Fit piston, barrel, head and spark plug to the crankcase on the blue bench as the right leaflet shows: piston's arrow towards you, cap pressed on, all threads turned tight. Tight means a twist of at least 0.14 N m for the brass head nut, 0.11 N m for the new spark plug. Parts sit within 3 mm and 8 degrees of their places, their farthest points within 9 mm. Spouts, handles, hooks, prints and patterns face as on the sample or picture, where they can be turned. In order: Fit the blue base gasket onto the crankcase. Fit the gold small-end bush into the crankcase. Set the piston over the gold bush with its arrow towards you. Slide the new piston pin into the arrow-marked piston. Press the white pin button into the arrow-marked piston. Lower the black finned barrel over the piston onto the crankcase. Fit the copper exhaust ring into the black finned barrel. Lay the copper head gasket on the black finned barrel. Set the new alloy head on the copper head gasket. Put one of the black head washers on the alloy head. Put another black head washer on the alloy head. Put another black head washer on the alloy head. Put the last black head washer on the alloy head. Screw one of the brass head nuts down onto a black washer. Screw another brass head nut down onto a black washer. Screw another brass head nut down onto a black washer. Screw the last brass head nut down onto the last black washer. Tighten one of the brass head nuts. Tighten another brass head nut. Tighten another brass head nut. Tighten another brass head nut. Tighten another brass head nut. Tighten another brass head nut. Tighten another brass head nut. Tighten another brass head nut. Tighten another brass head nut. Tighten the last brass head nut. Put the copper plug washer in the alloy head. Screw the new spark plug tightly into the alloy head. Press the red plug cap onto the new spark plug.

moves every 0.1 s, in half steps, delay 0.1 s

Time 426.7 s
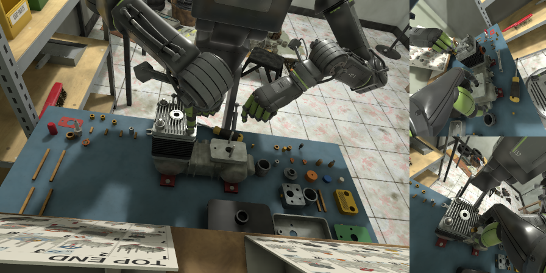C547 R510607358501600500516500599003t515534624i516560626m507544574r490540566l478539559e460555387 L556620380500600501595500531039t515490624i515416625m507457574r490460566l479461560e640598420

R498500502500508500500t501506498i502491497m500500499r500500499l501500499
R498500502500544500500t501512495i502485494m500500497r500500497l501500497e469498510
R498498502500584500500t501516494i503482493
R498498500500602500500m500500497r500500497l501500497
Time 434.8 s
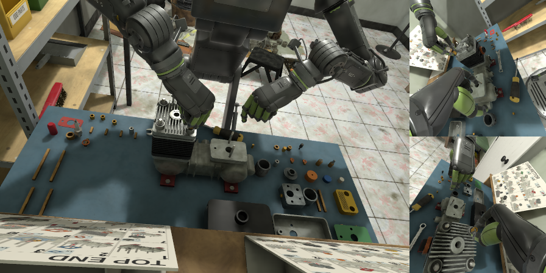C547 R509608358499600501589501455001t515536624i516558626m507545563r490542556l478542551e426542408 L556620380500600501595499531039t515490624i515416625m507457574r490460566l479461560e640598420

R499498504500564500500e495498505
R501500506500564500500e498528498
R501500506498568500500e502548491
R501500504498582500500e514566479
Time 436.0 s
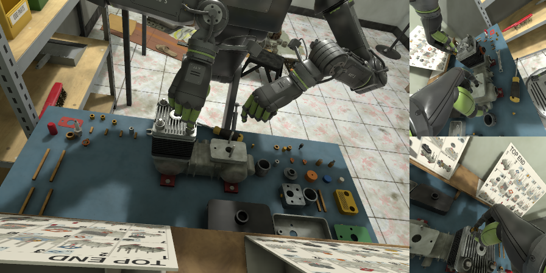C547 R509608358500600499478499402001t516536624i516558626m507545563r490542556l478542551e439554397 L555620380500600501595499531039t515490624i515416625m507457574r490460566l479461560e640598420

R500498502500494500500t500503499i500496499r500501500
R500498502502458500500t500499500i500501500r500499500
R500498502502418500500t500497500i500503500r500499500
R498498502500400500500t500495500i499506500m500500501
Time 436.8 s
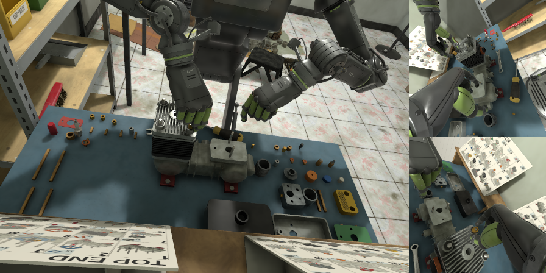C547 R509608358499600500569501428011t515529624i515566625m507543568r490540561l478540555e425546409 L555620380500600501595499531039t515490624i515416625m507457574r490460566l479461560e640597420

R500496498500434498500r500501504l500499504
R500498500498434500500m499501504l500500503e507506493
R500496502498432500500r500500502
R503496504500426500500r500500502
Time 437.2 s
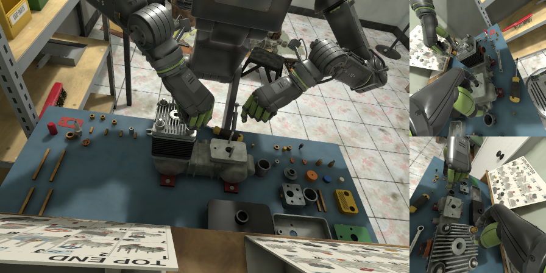C547 R509608358500600500595500470011t515529624i515565625m506543574r490541564l478539559e426547407 L555620380500600501595499531039t515490624i515416625m507457574r490460566l479461560e640598420

R503498504500416500500r500499501e538526464
R502500502500408500500r500499501
R502498502500402500500
R503498504500398500500
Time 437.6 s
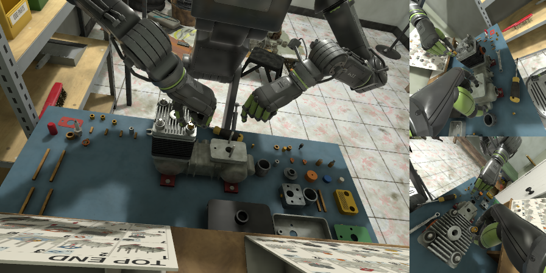C547 R509608358500600500596500527011t515529624i515565625m506543574r490540566l478539559e433551401 L555620380500600501595499531039t515490624i515416625m507457574r490460566l479461560e640597420

R503498504500396500500e587504446
R501498504500396500500
R500496502498396500500
R498498502498416502500e574496471
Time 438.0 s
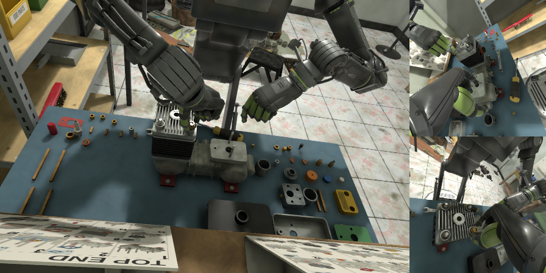C547 R510607358502600501540499591011t515529624i515565625m506543574r490540566l478539559e455554389 L556620380500600501595499531039t515490624i515416625m507457574r490460566l479461560e640598420

R498498502498456502500
hold
R496500503
hold
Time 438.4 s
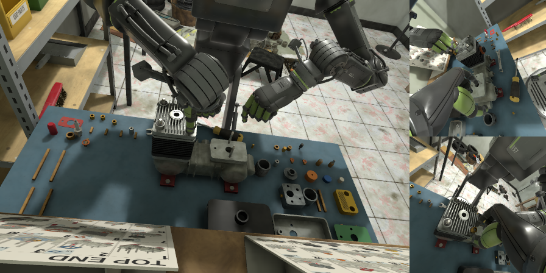C547 R510607358501600500522499598011t515529624i515565625m506543574r490540566l478539559e459553388 L556620380500600501595500531039t515490624i515416625m507457574r490460566l479461560e640597420

hold
Rt500505500i501495500
hold
Rt500505500i501495500
Rt500504500i500495500
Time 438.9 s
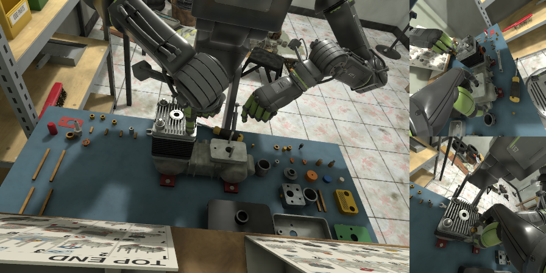C547 R510607358501600500522500597004t515533624i516561626m506544574r490540566l478539559e459553388 L556620380500600501595500531039t515490624i515416625m507457574r490460566l479461560e640597420

Rt500504500i500495500
Rt500503499i500496499
Rt501509497i502490496m500500498r500501498l501500499
R498498502500508500500t502516494i503485493m500500497r500500497l501500497
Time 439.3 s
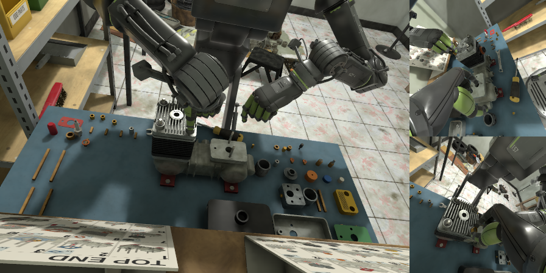C547 R510607358501600500522500597002t515534625i516559626m506544574r490540566l478539559e459553388 L556620380500600501595500531039t515490624i515416625m507457574r490460566l479461560e640597420

R498498502500544500500t502517494i503484494
R498498502500582500500i502483494m500500497r500500497l501500497e436504525
R496498503500598500500m500500497r500500497
R496498503500602500500m500500497l500500498e415496545
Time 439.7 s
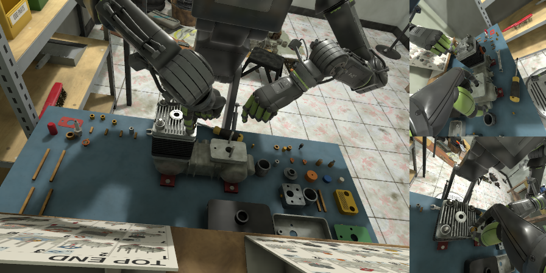C547 R510608358500600500560500580000t515536624i516558625m506544570r491540562l479539556e447554392 L556620380500600501595500531039t515490624i515416625m507457574r490460566l479461560e640598420

R498498502500604500500m500500497r499500497l500500498
R498498502500604500500e425486552
R498498502500600498500t503517494m500500497r500501497l500501498
R498498502498596498500e453462542
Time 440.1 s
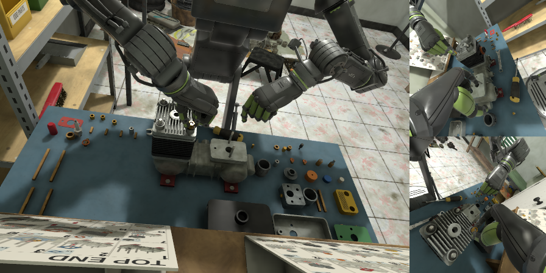C547 R510608358500600501599500515000t514536624i516558626m506544567r490540559l479539553e431551403 L556620380500600501595499531039t515490624i515416625m507457574r490460566l479461560e640598420

R498498502498586500500m500500497
R498498502500572500500r499501499l500501499e485456519
R500500502500564500500
R501500504500562500500m500501499r500501499l500501499e497476507
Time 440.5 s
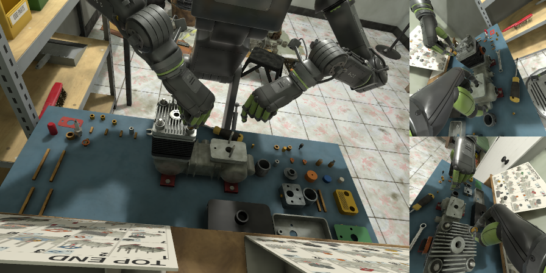C547 R509608358500600501590500455000t514536624i516558626m506544564r490541557l478541552e426541408 L556620380500600501595499531039t515490624i515416625m507457574r490460566l479461560e640598420

R501500504500562500500e494508503
R501500504500564500500e497540496
R501500504500574502500t505516494r499502499e506560487
R498500502500590502500e523562471
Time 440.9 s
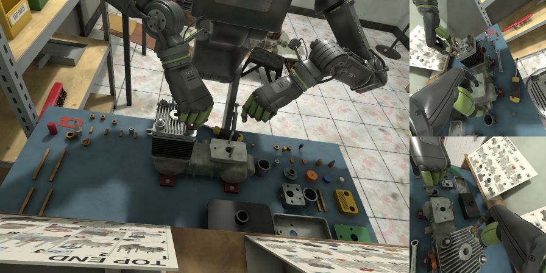C547 R509608358500600500564500423001t513536624i516558626m506545563r490542556l478541551e426544408 L556620380500600501595499531039t515490624i515416625m507457574r490460566l479461560e640597420

R498500502500600500500
R501500504500604500500
R501500504500586502500
R499498504500544502500t508516494
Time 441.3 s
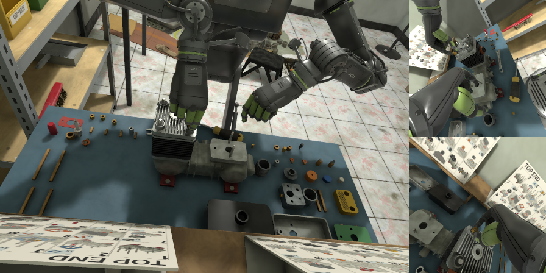C547 R509608358501600500490500400001t511536624i516558626m506545563r490543556l478542551e437554398 L556620380500600501595499531039t515490624i515416625m507457574r490460566l479461560e640598420

hold
R499498504500502500500
hold
hold
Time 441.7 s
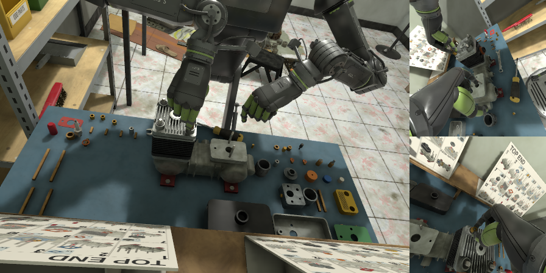C547 R508608358500600499478499402000t514537623i516557625m506545563r490543556l478542551e438554397 L555620381500600501595499531039t515490624i515416625m507457574r490460566l479461560e640598420

Rt503508498i501491497
R506498501502492500500t500501500i500499500
R506498501502458500500t500498500i500502500e473490520
R506498501502420500500t501497500i500504500
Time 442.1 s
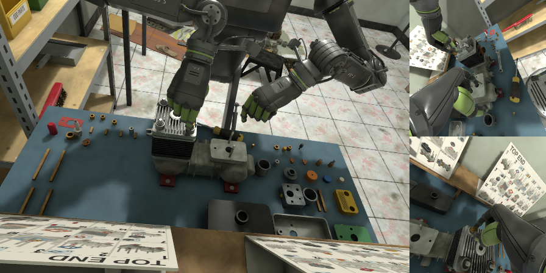C547 R508608358500600500480500402001t513536624i516558626m506545563r490543556l478542551e438554398 L555620380500600501595499531039t515490624i515416625m507457574r490460566l479461560e640598420

R503498504500404498500t501495500i499505499m500500502r500499502l500499501
R498498502500404498500t502494500i499505499m500498504r500498504l500499504e448488547
R498496502500412498500t501497500i499503500m500497505r501497505l500499503
R500496500500420498500i500501500m500500505r500499506l501499505e483482518 Le500496500
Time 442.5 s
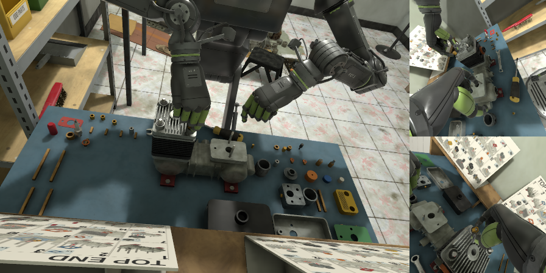C547 R509608358499600501551501414010t515529624i515565625m506544566r490541559l478540553e425550408 L555620381500600501595500531039t515490624i515416625m507457574r490460566l479461560e640597420

R502500500500426498500m500500504r500500504
R502494498498428498500r500500504l500500503
R500496500498428498500m500500502l500500502e508520490
R500498502500424500500m500500502r500500502e519548482
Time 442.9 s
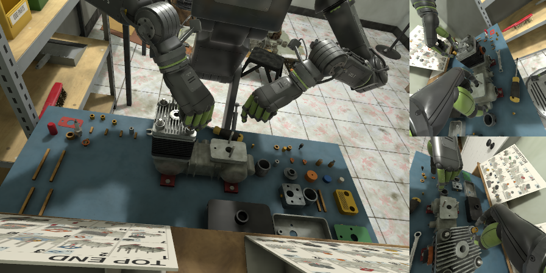C547 R509608358500600500589500454010t515529624i515565625m506543571r490540564l478540558e425551408 L556620380500600501595499531039t515490624i515416625m507457574r490460566l479461560e640597420

R501498504500414500500m500500502r500500501
R503498504500406500500m500500502l501500501
R502498502500402500500m500501502
R502496502500400500500
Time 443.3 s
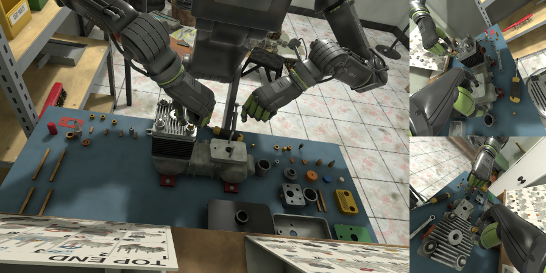C547 R509608358500600500600500509010t515529624i515565625m506543573r490540566l478540559e431558403 L555620380500600501595499531039t515490624i515416625m507457574r490460566l479461560e640597420

R503498504500398500500e583502445
R503498504500414500500l500499500
R500496502498454500500
hold
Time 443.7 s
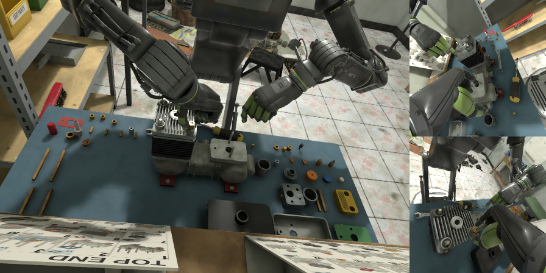C547 R510607358501600501566499575010t515529624i515565625m506544574r490540566l479539559e448559392 L556620380500600501595499531039t515490624i515416625m507457574r490460566l479461560e640597420

hold
hold
Rt500503500i500496500
hold
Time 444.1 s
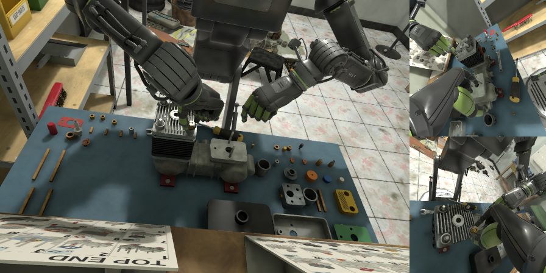C547 R510607358501600500565499576010t515529624i515565625m506544574r490540566l479539559e448559392 L555620381500600501595499531039t515490624i515416625m507457574r490460566l479461560e640597420

Rt500503500i500496500
Rt500503500i500496500
Ri501496500
Rt500503500i501495500
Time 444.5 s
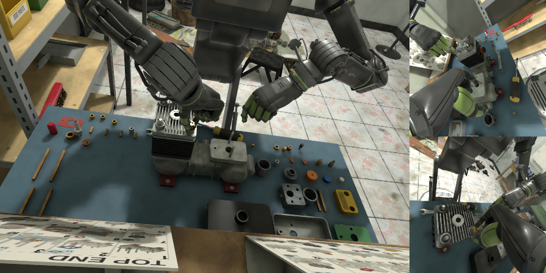C547 R510607358501600500565500576003t515533624i516559626m506544574r490540566l479539559e448559392 L556620380500600501595499531039t515490624i515416625m507457574r490460566l479461560e640597420

Rt500501500i500497499
R498498502500506500500t501507498i501492497m500500498r500500498l500501499
R498500502500532500500t501514495i502486494m500500497r500500497l501500497
R498500502500558500500t502516495i503484494m500500497r500500497l501500497e454500525
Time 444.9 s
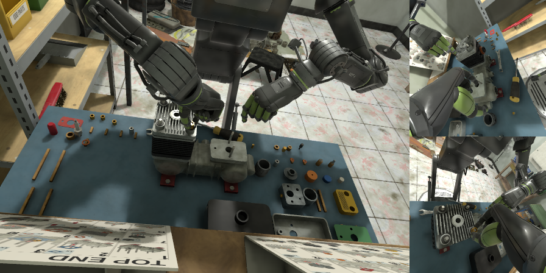C547 R510607358500600500568500573002t515534624i516558625m506544573r490540565l479539559e448559393 L556620380500600501595500531039t515490624i515416625m507457574r490460566l479461560e640597420

R498498500500570500500m500500497r500500497l501500497
R498498500500568500500m500500497r500500497
R498498500500544498500t506515495m500500497r500500497l500500498
Rt508515495m500500497r500500497l500500498
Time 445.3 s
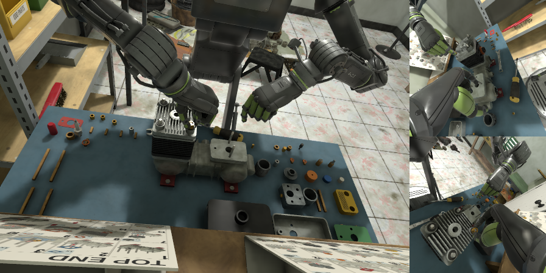C547 R510608358501600500595499531001t510535623i517558625m506544568r490540561l479539555e435559400 L555620381500600501595499531039t515490624i515416625m507457574r490460566l479461560e640597420

hold
Rt509515495m500500497r500501497l500501498
Rt506511497i501488496m500500498r500501499
Rt501504499i501496499m500500501r500500501l500500501
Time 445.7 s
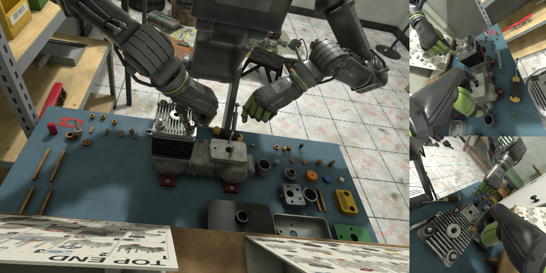C547 R510608357501600500595499530000t513536623i517558625m507544565r490541558l479540553e435559400 L556620380500600501595500531039t515490624i515416625m507457574r490460566l479461560e640597420

Rt498498500i501501500
Rt498496500i500503500
Rt499494500i500504500
Rt502494500i499505499m500500502r500500502l500500502
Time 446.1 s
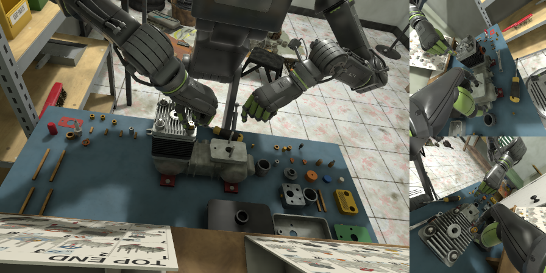C547 R509608358501600500595499530006t511532624i517562626m507544567r491540559l479540554e435559400 L555620381500600501595499531039t515490624i515416625m507457574r490460566l479461560e640597420

R500498502t503497501i499504500m500501503l500499504
Rm500501504r500500502
R500494502i499501500m500500502r500500502l501500503
R500476502t501500500m500500502r500500502
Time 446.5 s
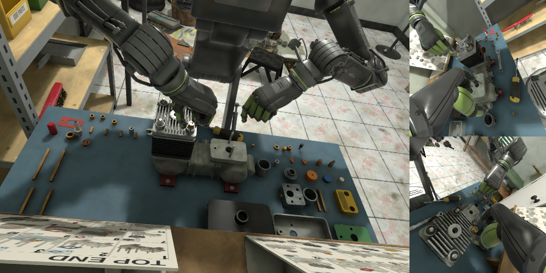C547 R509607358501600500595499530012t514528625i516566625m507545571r491540562l479539558e435559400 L555620380500600501595499531039t515490624i515416625m507457574r490460566l479461560e640597420

R500460502m500500502r500500502l500500502
R501470504r500500502l500500501
Rr500500502
R500498502m500499501
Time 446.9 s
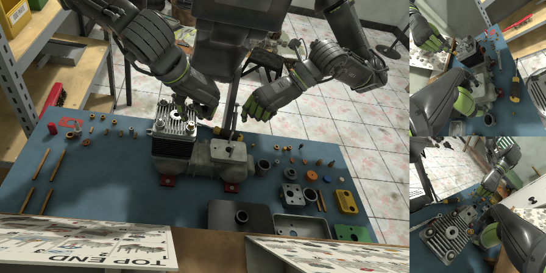C547 R510602358501600500595499531012t514528624i515566625m507545573r491540564l479539559e435557400 L556620380500600501595499531039t515490624i515416625m507457574r490460566l479461560e640597420

R500498500r499500501
R497496505500502502500t501499500m500499501
R474484521500510502500r500500501e472486522
R449472543500518500500t500499500e441478550
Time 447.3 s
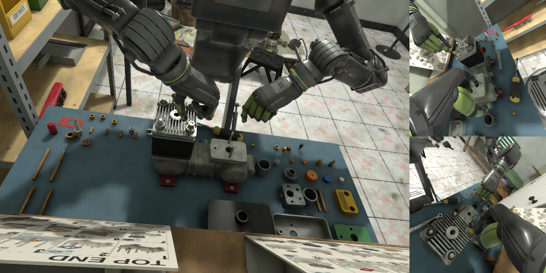C547 R507601359500600501596500527012t515528624i515566625m507543574r490540566l479539559e432556402 L556620380500600501595500531039t515490624i515416625m507457574r490460566l479461560e640597420

R430468557500522498500
R419472565500526500500
R414480568500528500500
R415488568500528500500
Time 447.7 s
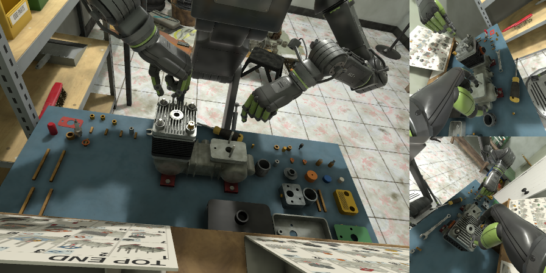C547 R490596372500600499600500509012t515527624i515566625m507543574r490540566l479539559e415553421 L555620381500600501595499531039t515490624i515416625m507457574r490460566l479461560e640598420

R417498567502528500500
R417508567502528500500
R423530562500530500500
R432552556500530502500
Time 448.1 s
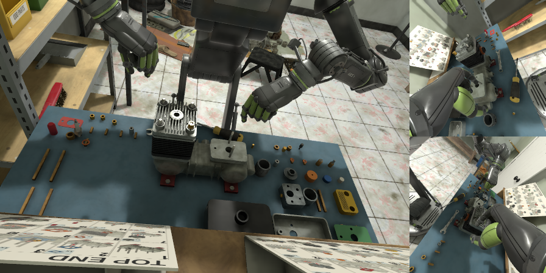C547 R472599386501600499599499486012t515527624i515566625m507543574r490540566l479539559e404553448 L555620380500600501595499531039t515490624i515416625m507457574r490460566l479461560e640598420

R446574545500530502500
R460588532500530500500
R470596524500528500500
R474600521500528500500
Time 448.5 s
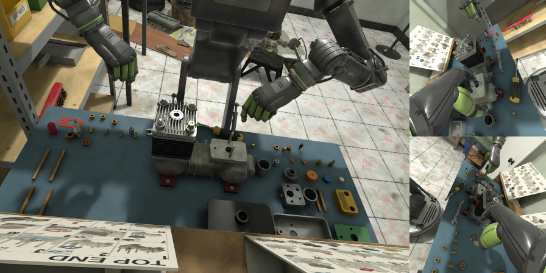C547 R462617393501600500593499464012t515527624i515566625m507543574r490540566l479539559e403552463 L555620380500600501595499531039t515490624i515416625m507457574r490460566l479461560e640598420

R476602521500528500500
R476600521500526502500
R476600521498526502500
R478596521498526500500
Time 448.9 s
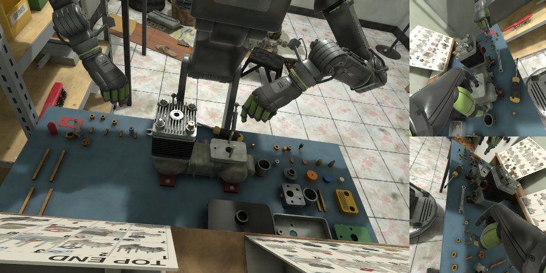C547 R456640397501600500584500445012t515527624i515566625m507543574r490540566l479539559e403553463 L555620380500600501595499531039t515490624i515416625m507457574r490460566l479461560e640598420

R485582515500518500500
R492564510500510500500
R497534505498506502500
R498508502
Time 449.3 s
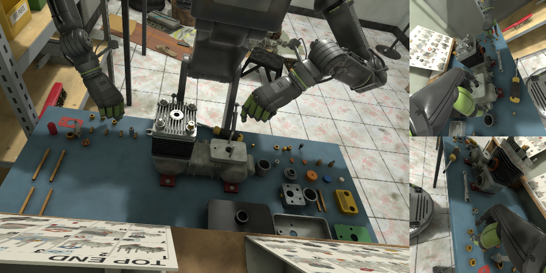C547 R453655399501600500578500437012t515527624i515566625m507543574r490540566l479539559e403556459 L555620380500600501595499531039t515490624i515416625m507457574r490460566l479461560e640598420

hold
hold
hold
hold
R504496499
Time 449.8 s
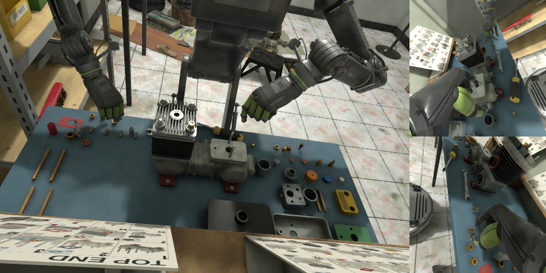C547 R453655399500600500578500437012t515527624i515566625m507543574r490540566l479539559e403556459 L555620380500600501595499531039t515490624i515416625m507457574r490460566l479461560e640598420

R506496499
hold
hold
hold
R500508502
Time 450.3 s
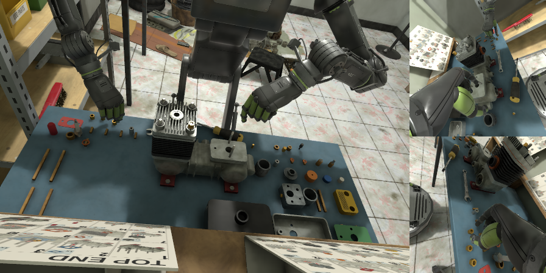C547 R454655398500600500578500437012t515527624i515566625m507543574r490540566l479539559e403556459 L555620380500600501595499531039t515490624i515416625m507457574r490460566l479461560e640598420

R500520502500498498500
R502526502
R500522502500500500500
R500512502
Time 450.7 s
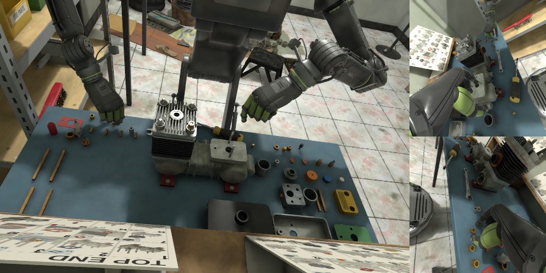C547 R454659398502600500578499438012t515527624i515566625m507543574r490540566l479539559e404559456 L555620380500600501595499531039t515490624i515416625m507457574r490460566l479461560e640598420

R500502502
hold
Ri500501500
Rt500505500i500496500
hold
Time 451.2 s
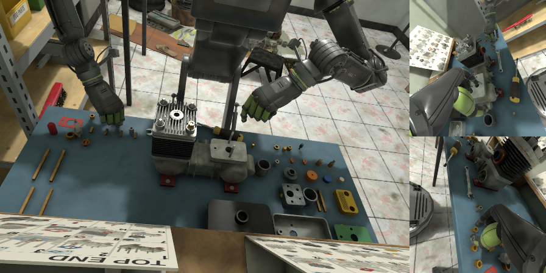C547 R453660398501600500578499438012t515527624i515566625m507543574r490540566l479539559e404559456 L555620380500600501595499531039t515490624i515416625m507457574r490460566l479461560e640598420

Rt500505500i500496500
Rt500505500i500496500
Rt500504500i500496500
Rt500504500i501495500
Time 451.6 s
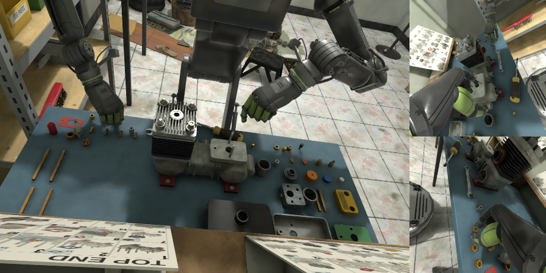C547 R453660398501600500578499438003t515534625i515561625m507543574r490540566l479539559e404559456 L555620380500600501595499531039t515490624i515416625m507457574r490460566l479461560e640598420

Rt500502499i500498499
Rt501508497i501493497m500500499r500500498l500500499
Rt501513496i502489496m500500497r500500497l501500497
Rt501514495i502487495r500500497
